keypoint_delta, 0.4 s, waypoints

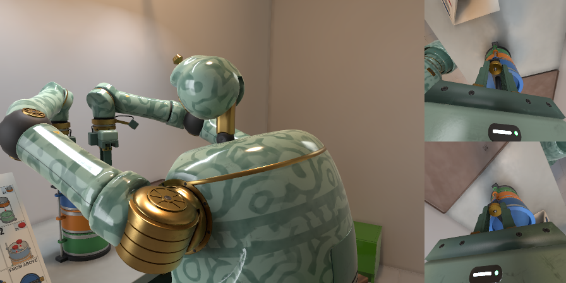R -310 237 1046, 1 100 0, 52 0 -86, 24. L -401 238 925, 0 100 0, -49 0 87, 26. Base. Camera 462, 0 14 99, 100 -1 0

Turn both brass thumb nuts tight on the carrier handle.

R500500500506499520492500481 L500500501507499519492499481 B500500500
